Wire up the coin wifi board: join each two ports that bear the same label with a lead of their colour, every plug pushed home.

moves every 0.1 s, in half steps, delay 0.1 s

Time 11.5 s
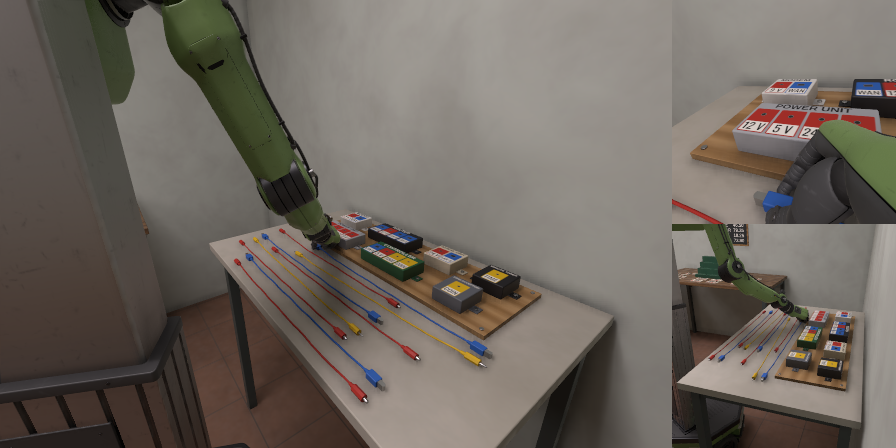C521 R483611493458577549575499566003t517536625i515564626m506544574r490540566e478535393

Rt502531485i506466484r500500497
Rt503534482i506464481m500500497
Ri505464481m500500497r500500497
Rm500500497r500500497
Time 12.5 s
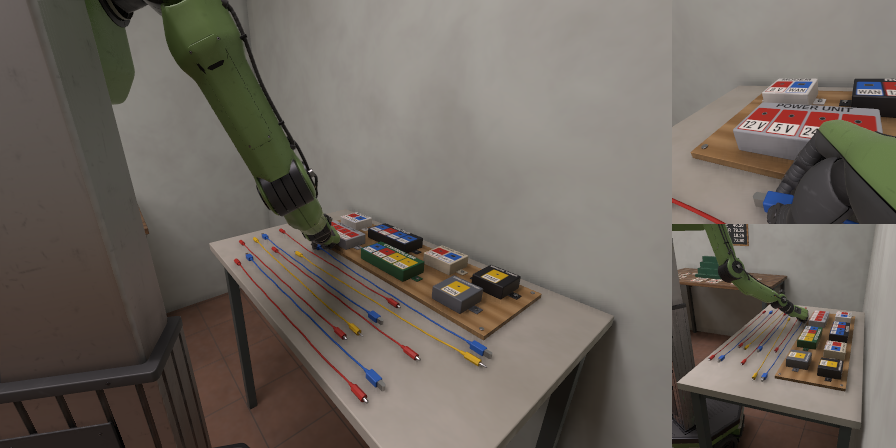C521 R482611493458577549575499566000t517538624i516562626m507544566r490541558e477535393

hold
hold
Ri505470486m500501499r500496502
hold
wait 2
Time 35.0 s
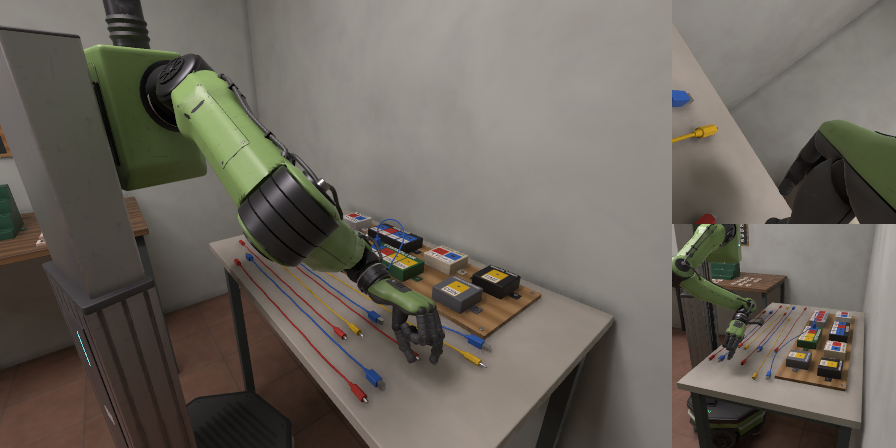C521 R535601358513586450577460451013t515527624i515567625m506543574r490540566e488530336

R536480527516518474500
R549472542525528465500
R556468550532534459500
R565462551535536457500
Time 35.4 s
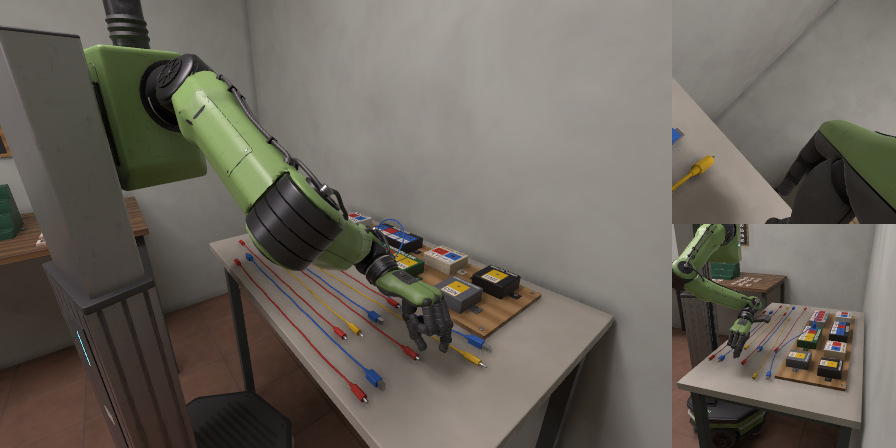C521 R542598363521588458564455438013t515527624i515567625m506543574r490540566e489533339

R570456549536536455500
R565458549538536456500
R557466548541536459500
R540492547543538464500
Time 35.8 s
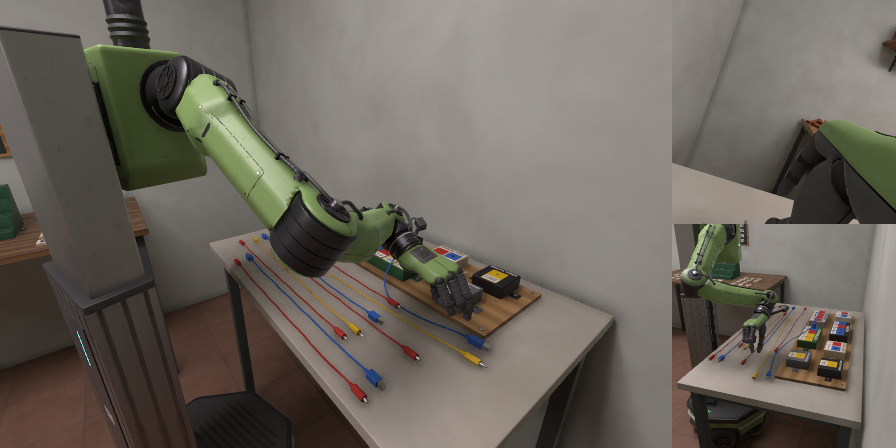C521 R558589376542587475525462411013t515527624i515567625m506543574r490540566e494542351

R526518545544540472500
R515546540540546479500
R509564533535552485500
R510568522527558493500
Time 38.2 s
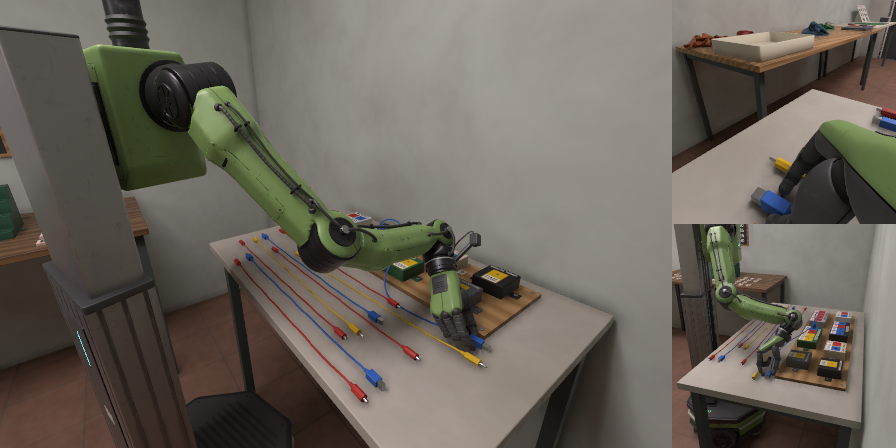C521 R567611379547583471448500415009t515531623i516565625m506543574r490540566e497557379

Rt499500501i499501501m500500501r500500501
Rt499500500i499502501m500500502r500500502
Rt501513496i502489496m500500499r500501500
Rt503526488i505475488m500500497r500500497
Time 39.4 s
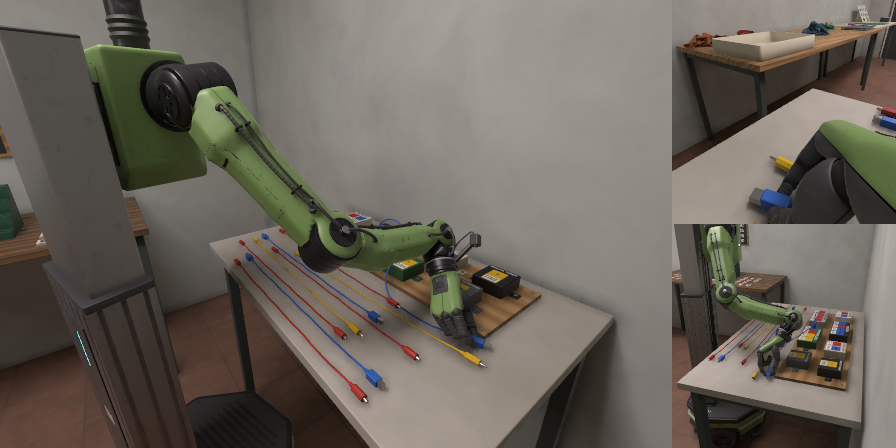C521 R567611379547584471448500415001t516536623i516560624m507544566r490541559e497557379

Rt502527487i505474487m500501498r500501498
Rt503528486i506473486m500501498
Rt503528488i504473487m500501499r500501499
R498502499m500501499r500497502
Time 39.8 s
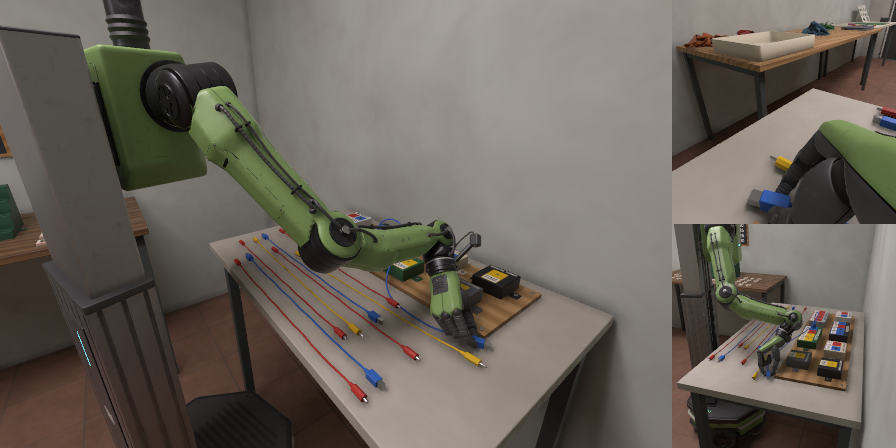C521 R567611379547584471448500415000t516537622i517559624m507544563r490542556e497557379

Rt503527488
hold
Rr500498501
hold
Rt502527488
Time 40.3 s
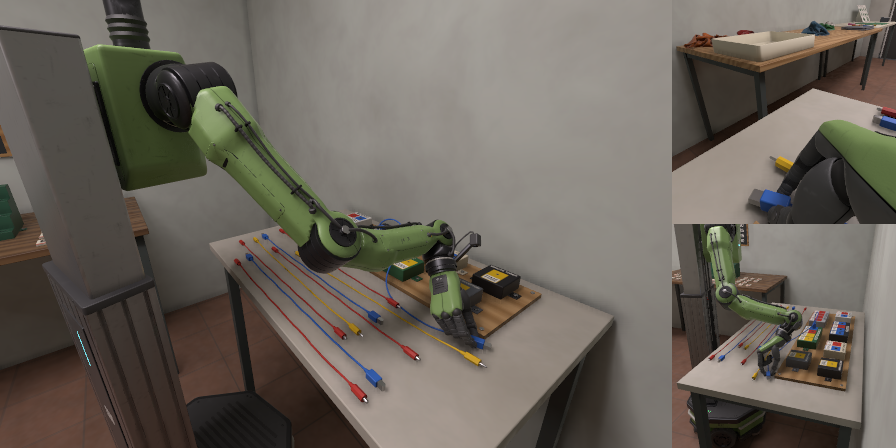C521 R567611379547583471448500415001t516537623i516559624m507545562r490538559e497557379

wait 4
R498494499498500499500
R503480497496498498500
R525444487493486501500
R549410478488472503500
R559392476484460506500
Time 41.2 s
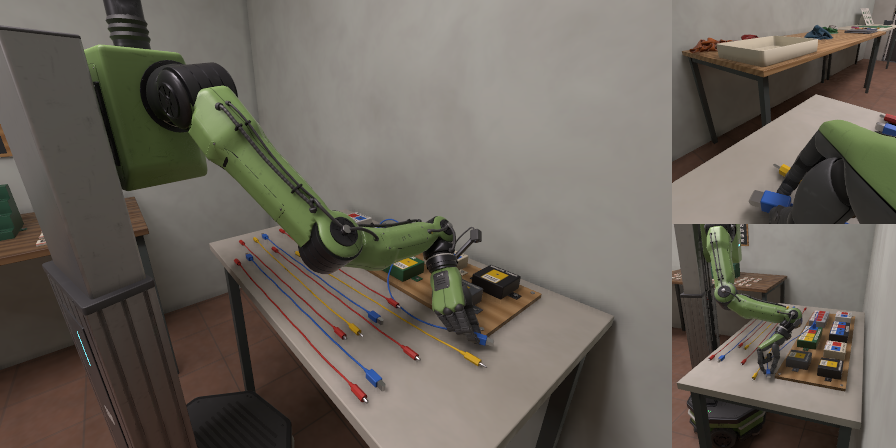C521 R570603377549583471454496411000t515537623i516560624m507545562r490538559e499553374

R560396483480450511500
R556416497478440514500
R550440510477434516500
R543468522477430516500
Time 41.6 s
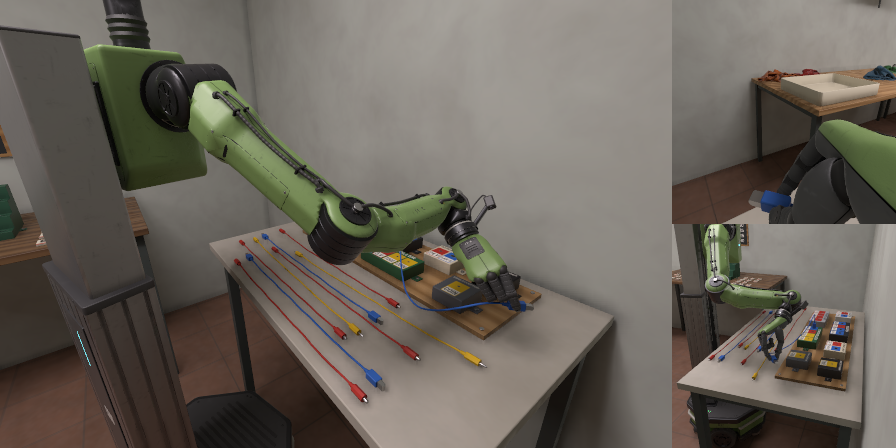C521 R581585375551583478486483403000t515537623i516559624m507545562r490538559e502545366

R537488530477430516500
R531504534478430514500
R529510537478430514500
R526512538476430513500
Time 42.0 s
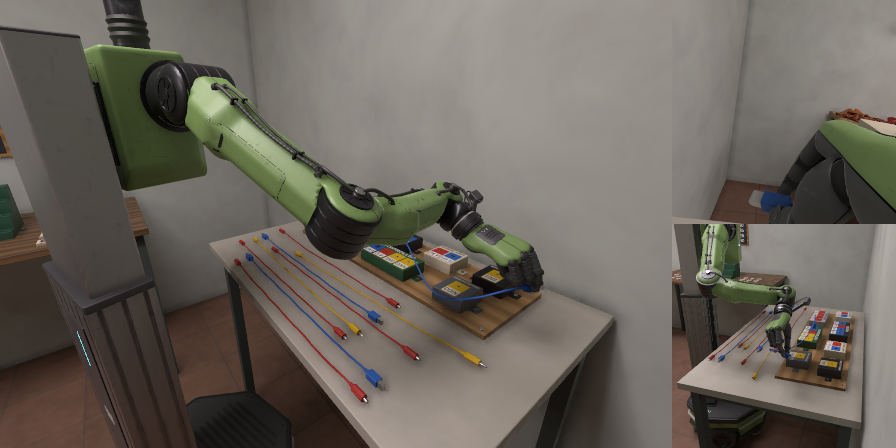C521 R590582381549586490537468413000t515537623i516559624m507545562r490538559e502539358

R526508540475430511500
R523502541474430508500
R521496540472432505500
R519488541471432502500
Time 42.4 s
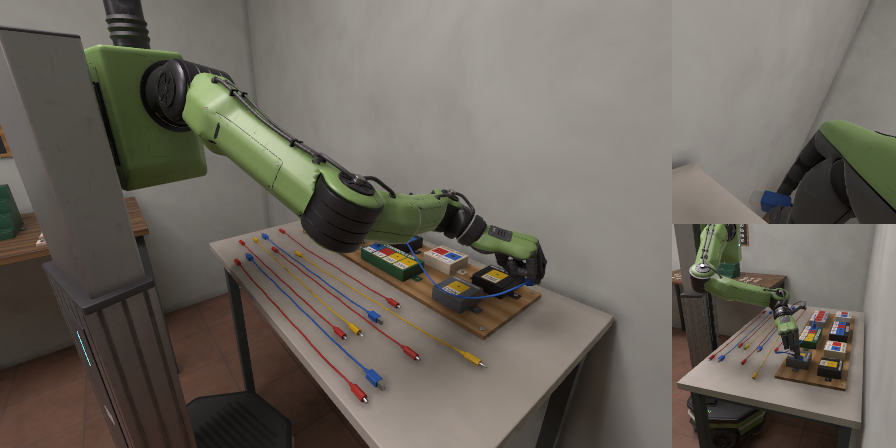C521 R595583390545589497576459450000t515537623i516559624m507545562r490538559e502533353

R515484544470432499500
R512478545468432499500
R508476545467434496500
R505476546468434494500
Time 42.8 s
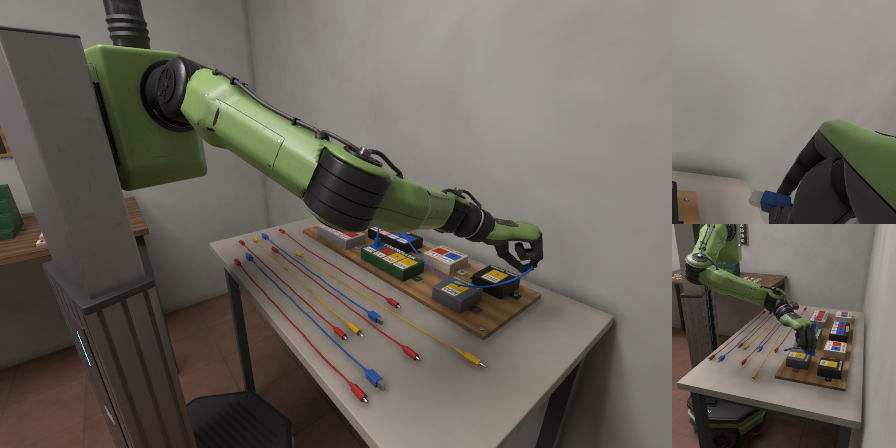C521 R599579400546589499588454510000t515537623i516559624m507545562r490538559e505522349

R501478547467434491500
R495480546467434490500
R490484542470434489500
R483490536470432489500
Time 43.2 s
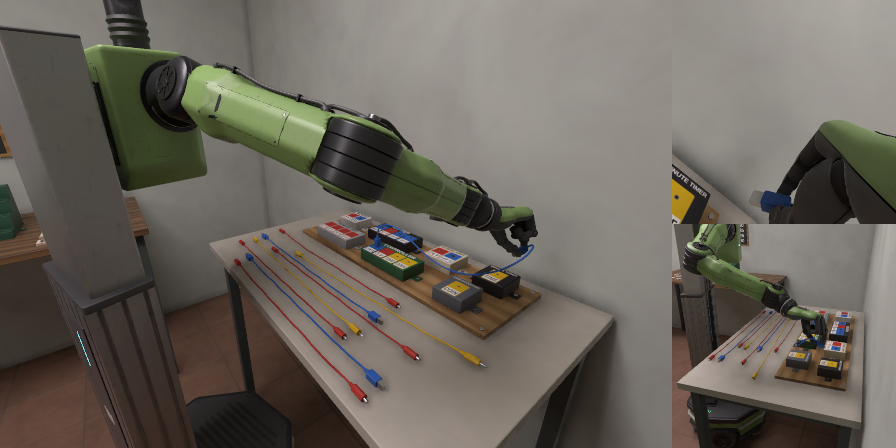C521 R599575409552586500572457554000t515537623i516559624m507545562r490538559e507515349

R474494532471432487500
R469500525474432486500
R461506518476432485500
R456510511477430483500
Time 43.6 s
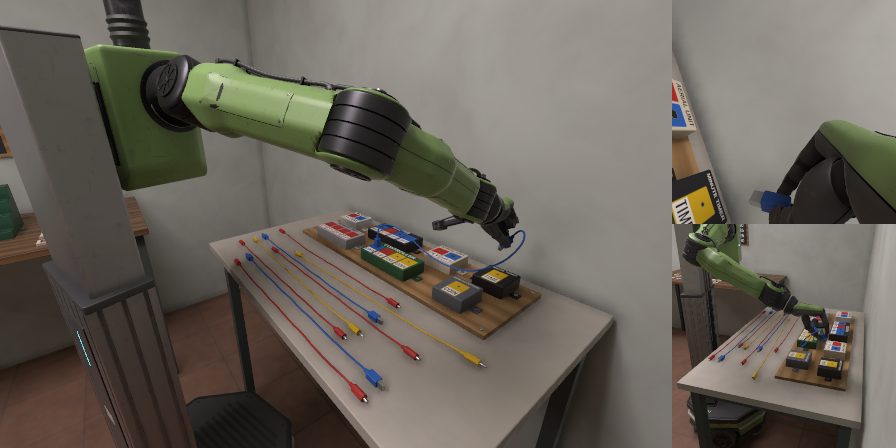C521 R593574417558581511525469592000t515537623i516559624m507545562r490538559e510508349

R450512504478430481500
R448510498479432479500
R451508497480436482500
R468504499486460487500
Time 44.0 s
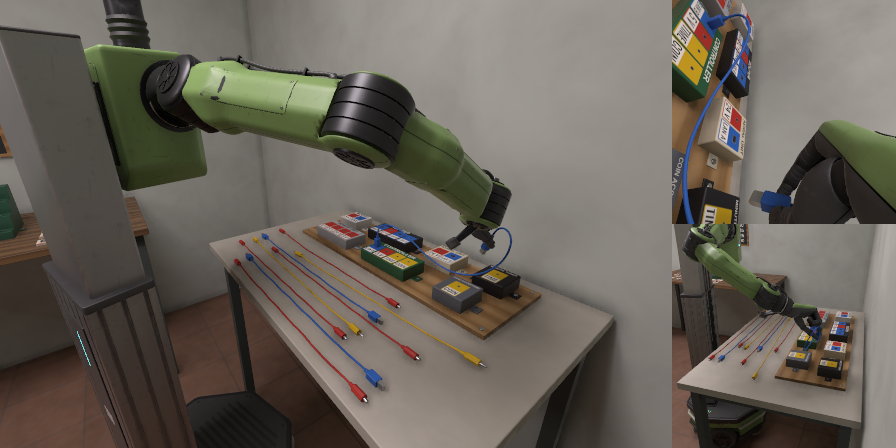C521 R584576418560576526479483596000t515537623i516559624m507545562r490538559e510505350

R487500501
hold
R500498500499500502500
hold
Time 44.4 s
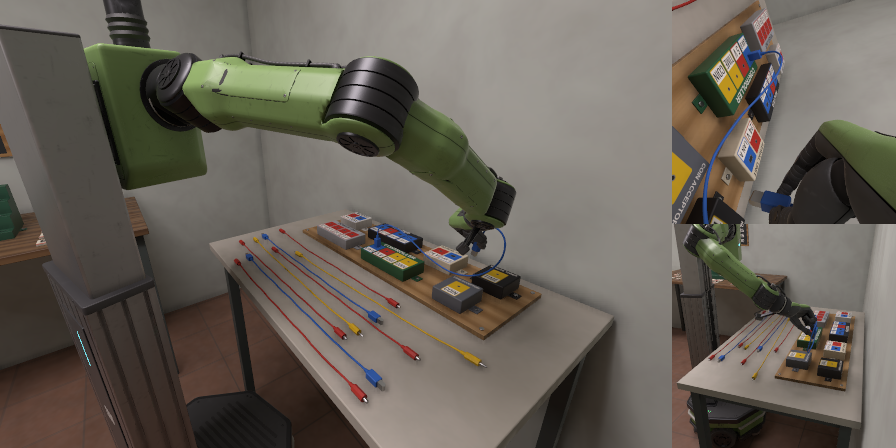C521 R580577418559574532462490592000t515537623i516559624m507545562r490538559e511502351

hold
hold
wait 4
B499500504
B497500514
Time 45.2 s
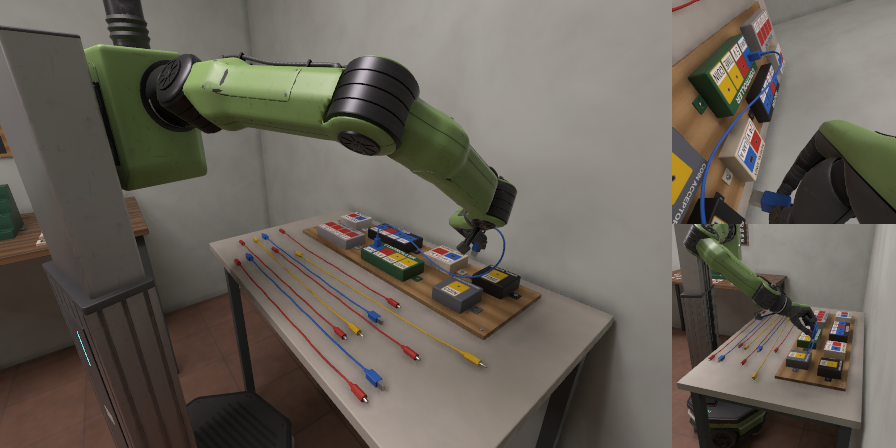C521 R580577418558575532462490592000t515537623i516559624m507545562r490538559e512502351

B494500529
R498498504 B490500545
B487499557
R498498504 B486499567
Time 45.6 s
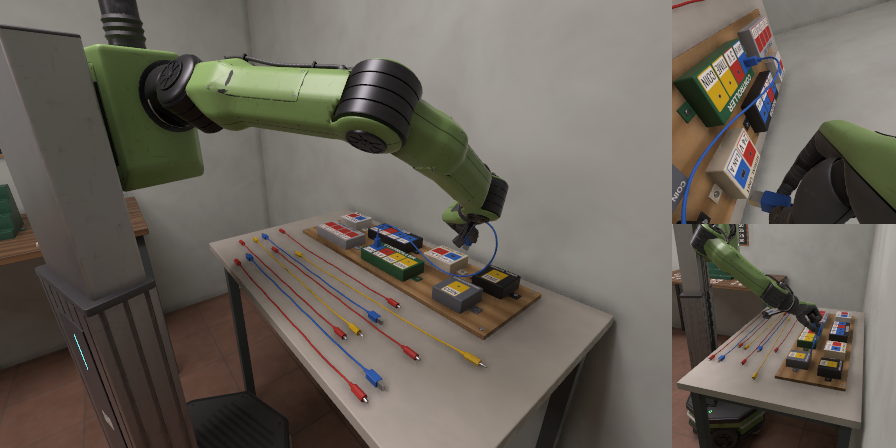C521 R577577433555575538453490588000t515537623i516559624m507545562r490538559e516502362

B485499571
R499500502 B484499573
B484499572
B485499568
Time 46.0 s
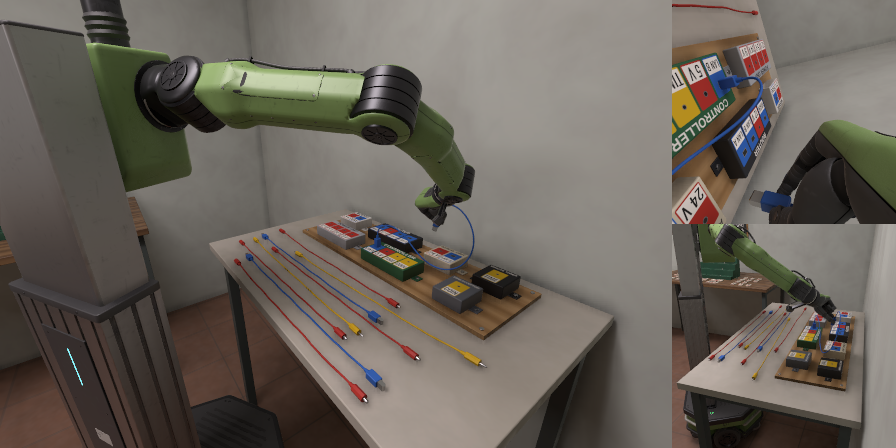C521 R565577465546575548436490576000t515537623i516559624m507545562r490538559e520502383

B487499559
B490499547
B493500533
R501500498 B496500518
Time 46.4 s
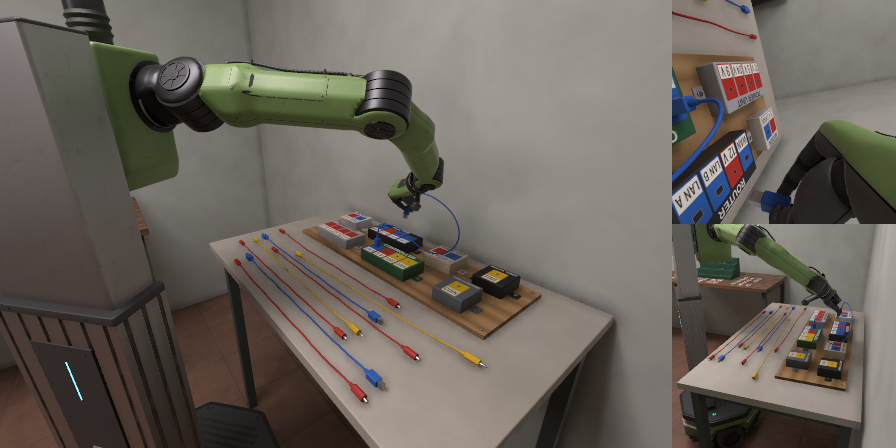C521 R552577486538575555425490566000t515537623i516559624m507545562r490538559e520502395

hold
R503500497
hold
R500500500
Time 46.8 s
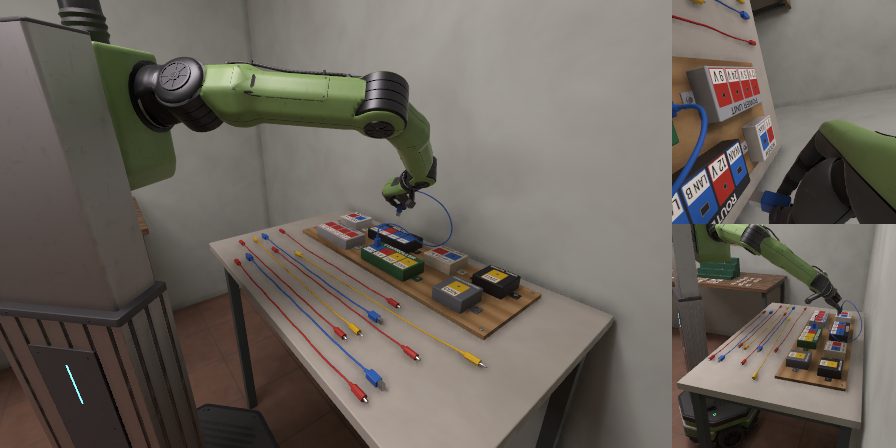C521 R549577489536575556423490563000t515537623i516559624m507545562r490538559e520502398

hold
hold
hold
R502522510514516489500
R503546517526530477500
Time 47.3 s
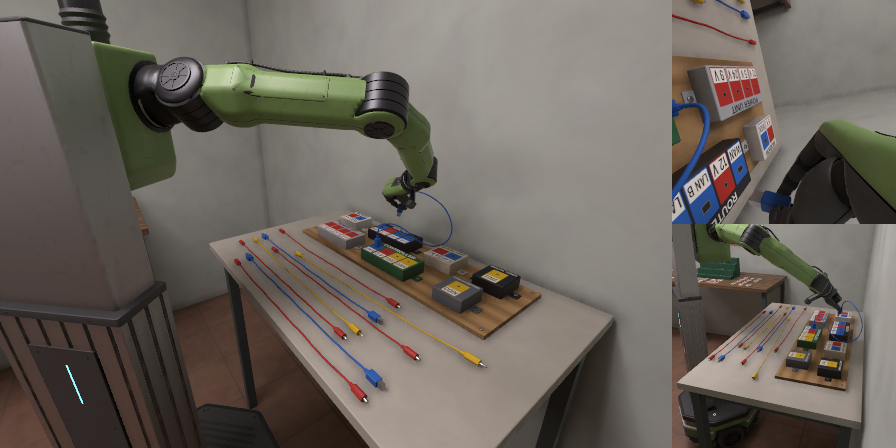C521 R550577489538574556424490564000t515537623i516559624m507545562r490538559e520505396

R499566513525534474500
R497570507519532478500
R496550505510520487500
R496520505502508495500
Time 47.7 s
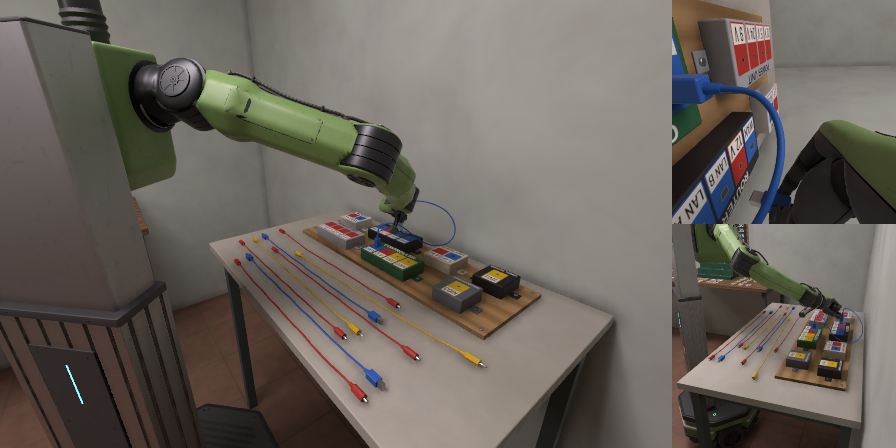C521 R551590491561557555439490578000t515537623i516559624m507545562r490538559e512529388

hold
R498500499
hold
hold
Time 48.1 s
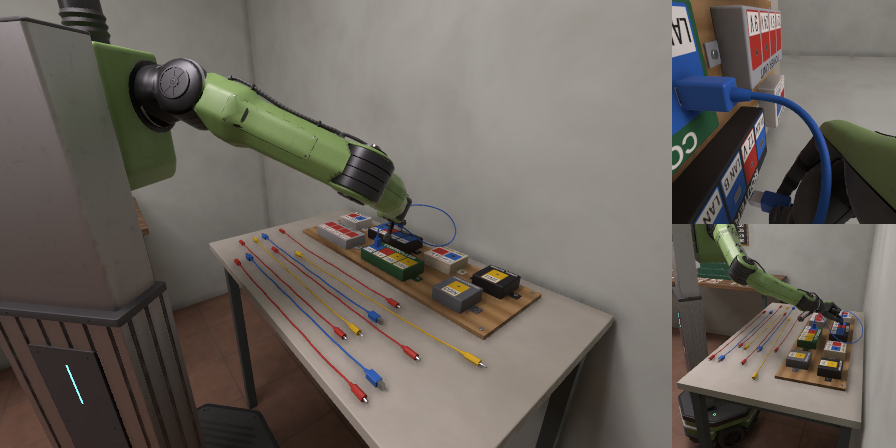C521 R550590492563556554440491579000t515537623i516559624m507545562r490538559e512529388

hold
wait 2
R497504501503500499500
R495508502
R495514502503504499500
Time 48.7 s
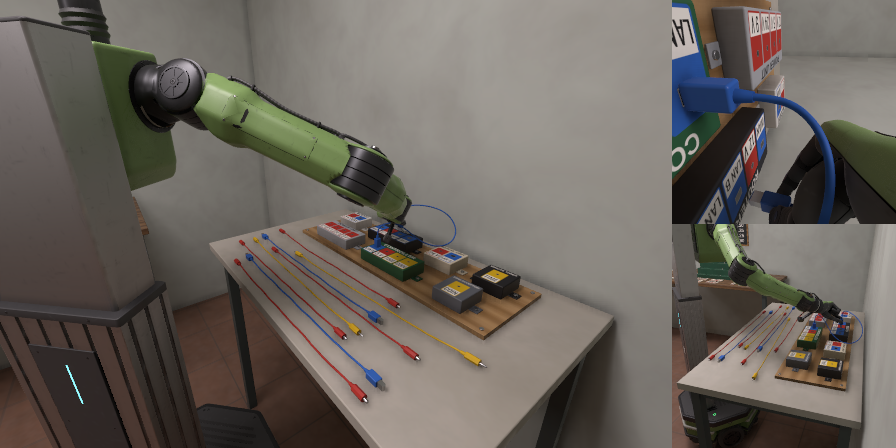C521 R550591492563555555440490579000t515537623i516559624m507545562r490538559e511530388

R497516501501508498500
R500514500500508500500
R500508500
R501504498
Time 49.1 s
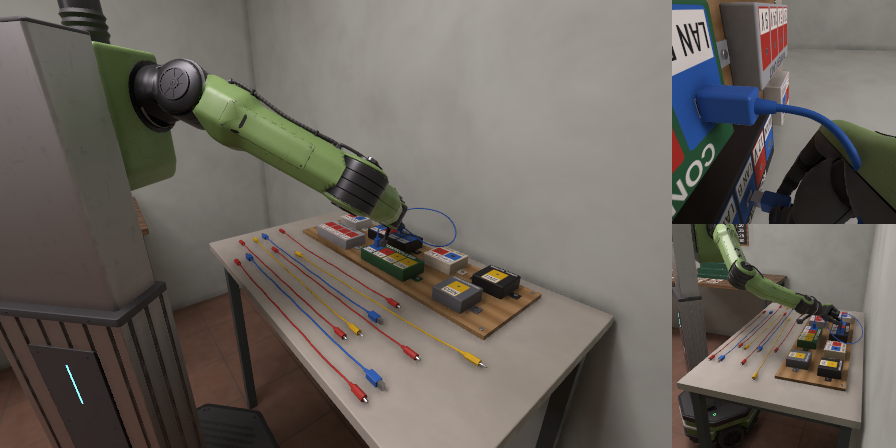C521 R550594492566554552443490582000t515537623i516559624m507545562r490538559e509535388

R502502496
R503500497500498500500
hold
R501502498
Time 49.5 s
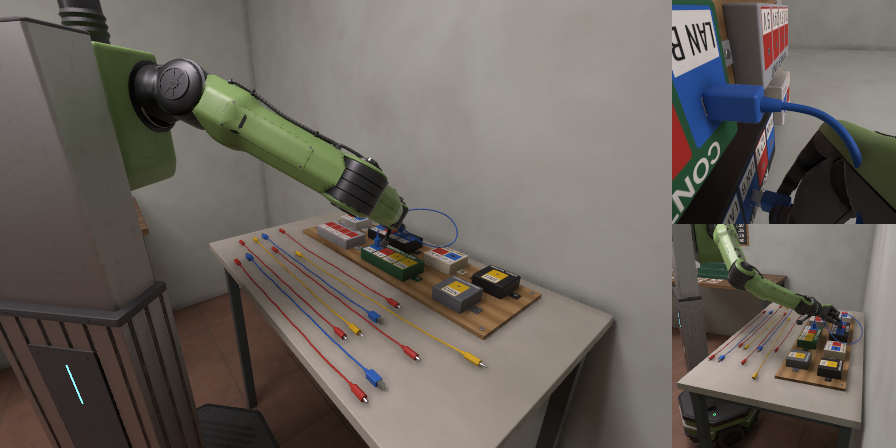C521 R550594491565554553443489581000t515537623i516560624m507545562r490538559e509535388

R501504498500502500500
R500506500500504500500
R499506502
hold
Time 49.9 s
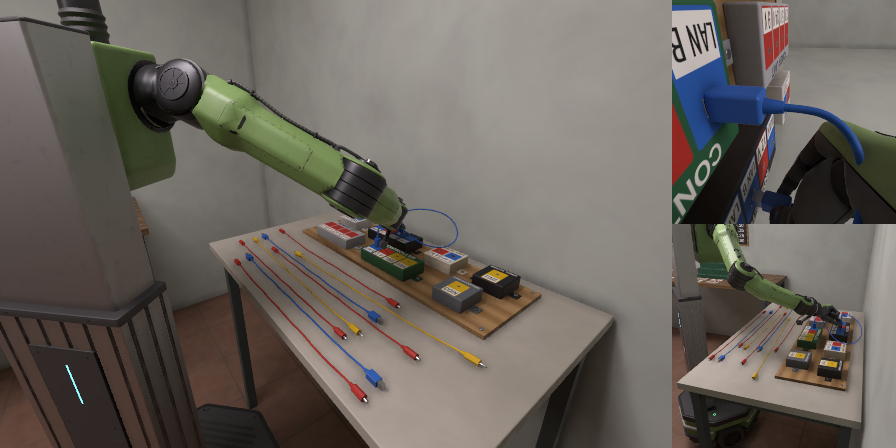C521 R550595492566554552444489582000t514537623i516560624m507545562r490538559e508536388

R500504500498502499500
hold
hold
R501504498500500500500
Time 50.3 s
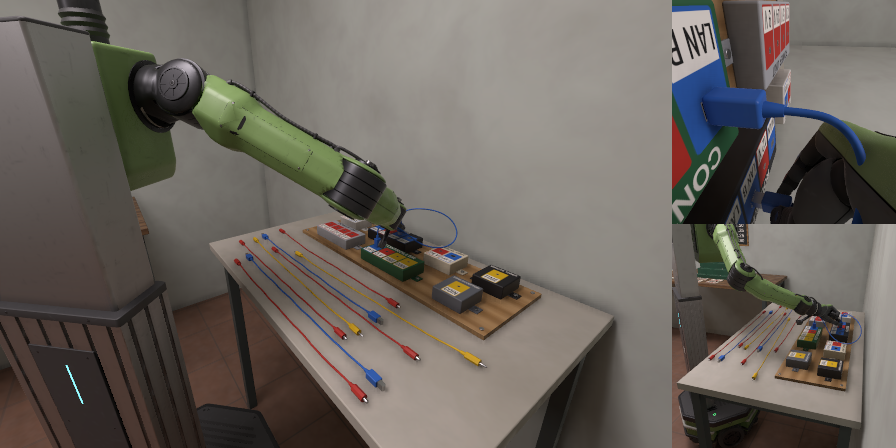C521 R550595492566554552444490582000t514537623i516560624m507545562r490538559e508536388

hold
R501510498500502500500
R502516496500506500500
R504520495
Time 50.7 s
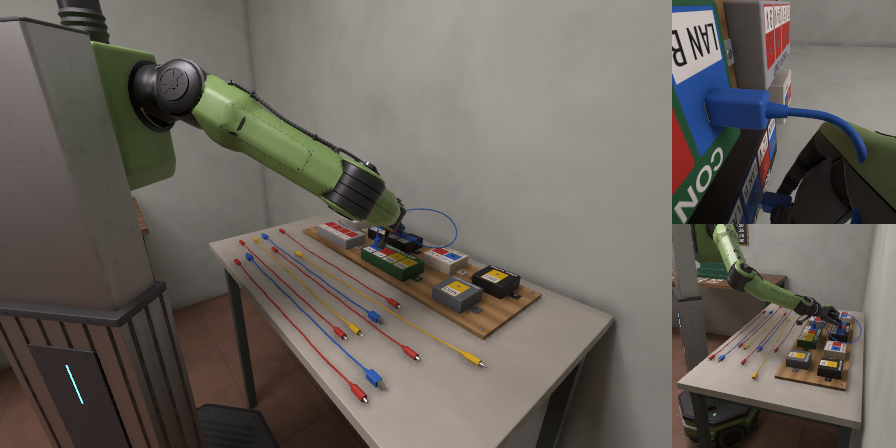C521 R550596492567554551445489583000t513538623i516560624m507545562r490538559e507537388

R505520494500506500500
hold
hold
hold
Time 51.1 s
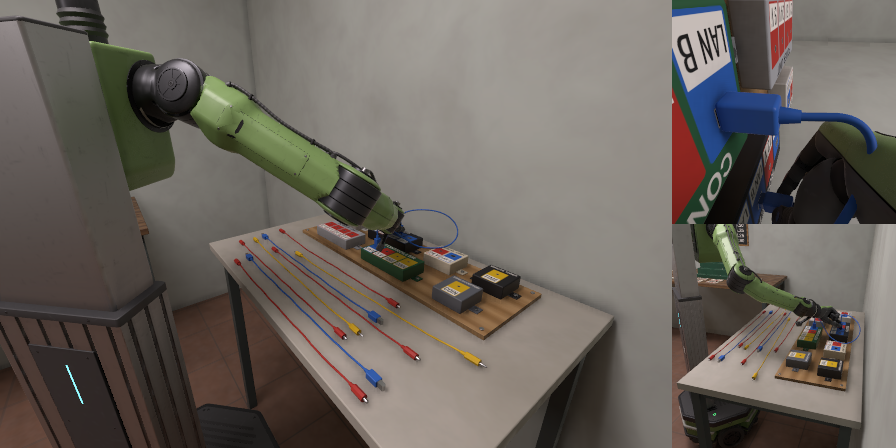C521 R550597492568554551446489584000t512538623i516560625m507545562r490538559e507539388

hold
R502506496497500501500t503513495i503485495
R500498500497498501500t501500500i500499500
R500498500t500499500i500501500
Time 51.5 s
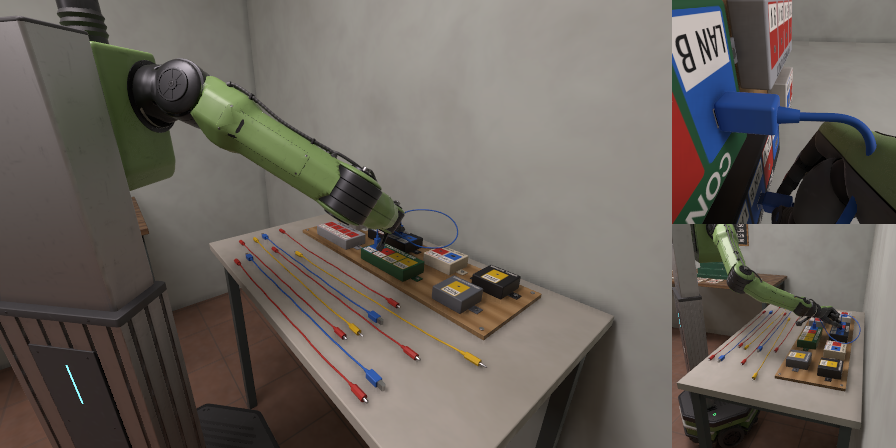C521 R550596492567554551446489583001t513537623i516561625m507545562r490538559e507538388

R500498500t499498500i499503500
R498490504496508500500t499497500i500503500
R497480507491514500500
R497474507490518502500
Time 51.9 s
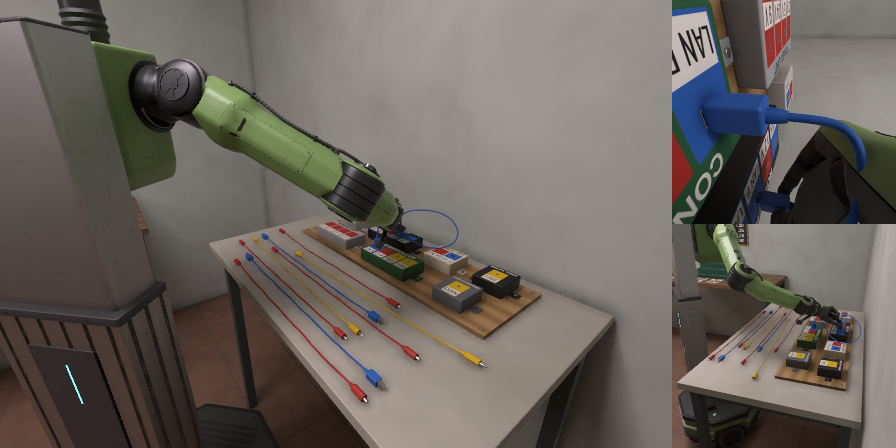C521 R550594492569556545450492586006t512534623i515565625m507545562r490538559e508536388

R496476505493516501500i500499500
R497484503496510500500t501496500m500499502r500500502
Rt502495501i499500500m500499507r500501504
Rt502495501m500500506r500501504
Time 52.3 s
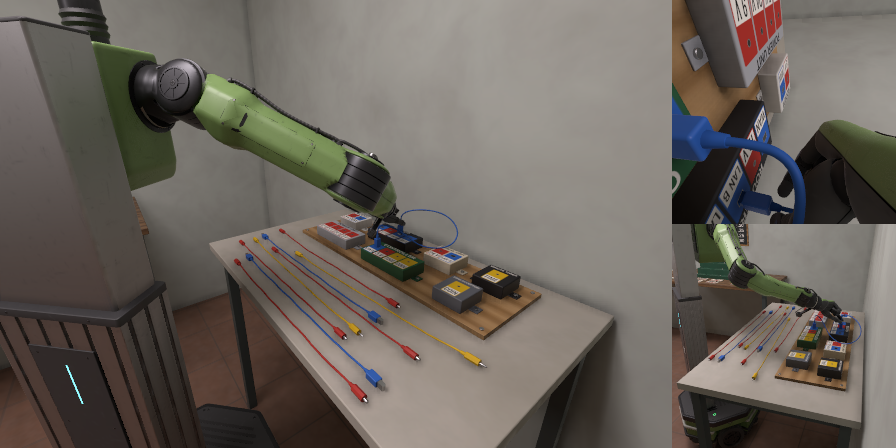C521 R549591493572558538457495590009t513531623i515564625m507544565r490538560e510533389

Rt502497501i500502500m500500504r500502504
Rt501503501i500496500m499499507r500502504
R499504502500502500500
R499508502501504498500t500505500
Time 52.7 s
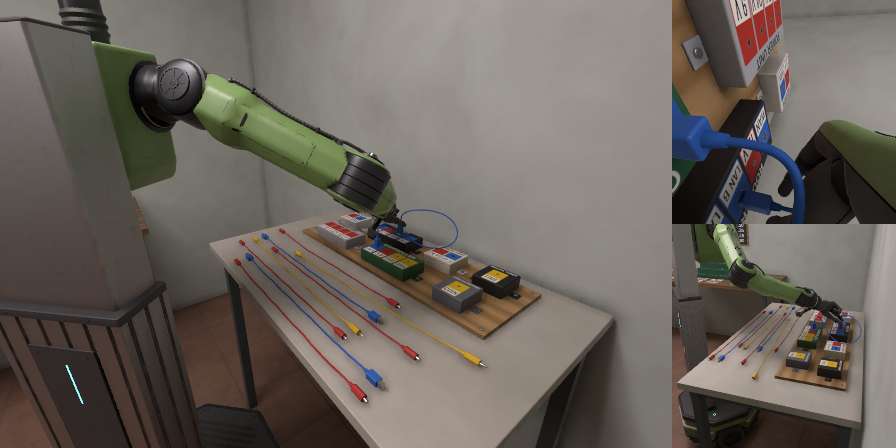C521 R549591493572558538457495590009t514530624i515564625m506543571r490540565e510533389

R499506502t501505500i501495500
Rt500505500i500495500
Rt500505500
Rt500501500i500498500
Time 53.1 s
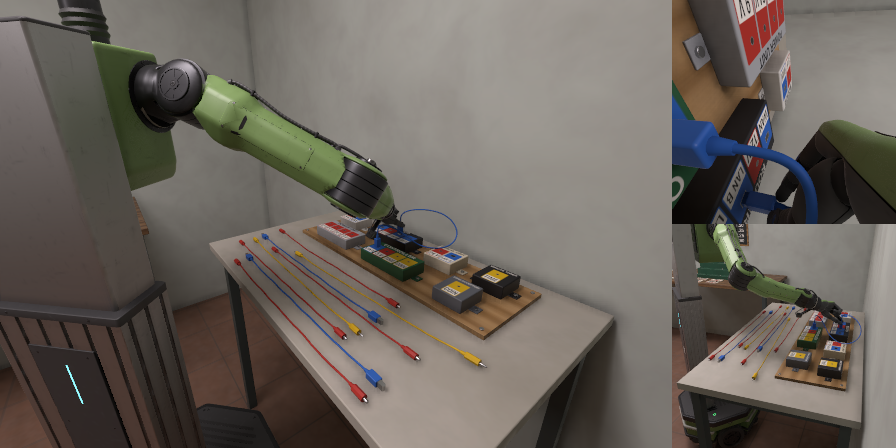C521 R549592493573557537459495591001t514535625i516559626m506543574r490540566e509535389

Rt501505498i501495498m500500499r500500499
Rt502510496i502490496m500500497r500500497
Rt502513495i502488495
Rt501506498i501494498m500500497r500500497
R500502500m500500497r500500497
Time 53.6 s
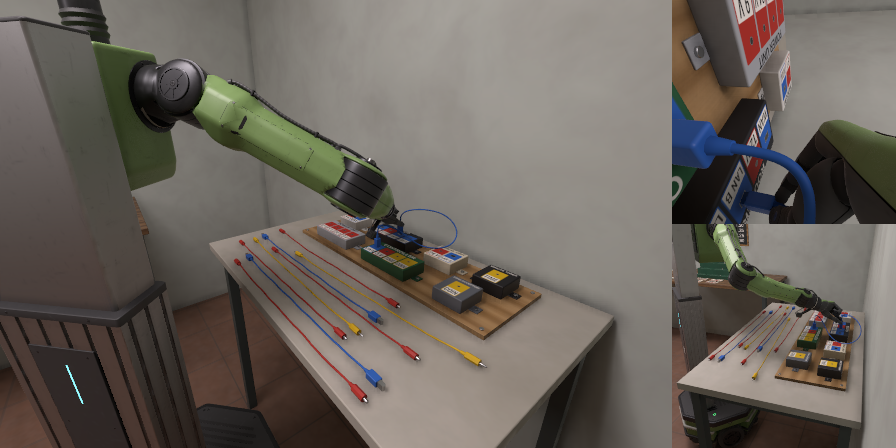C521 R549592493573557537459495591000t515538623i516556624m506543572r490541563e509535389

R499504502502502501500t501506498i501494498m500500497
R502506501t501508498i501492498m500500497r500501497
R503510499500502500500t502509497i502491497m500500497
R504514495t503510497i502490497m500500497r500501498
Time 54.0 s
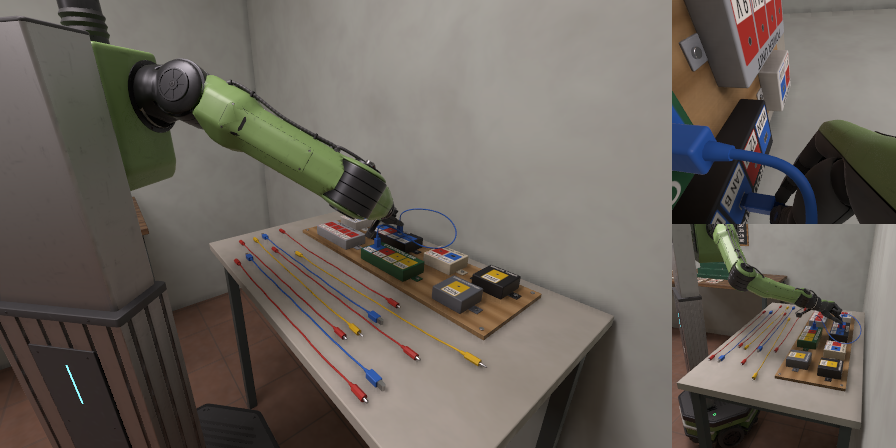C521 R549592493573557537459494591000t514538623i516556625m506544569r490541560e508536389

R505518494t503512496i502488495
R506520492t503513496i502487495m500501498r500501498
R506522492
R509522491t504514495i503485494m500501498r500501498
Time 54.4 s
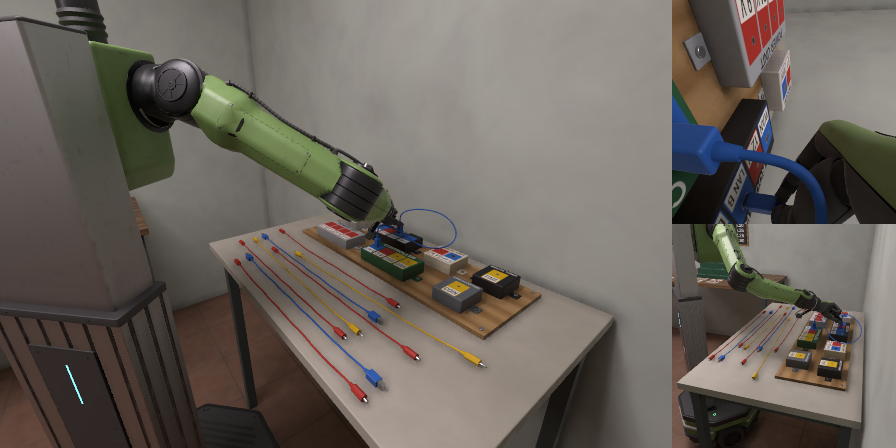C521 R549593493574557537459493591000t513539623i516556625m506544566r490542558e507538389

hold
Ri503484494m500500498
hold
R505514494m500500498
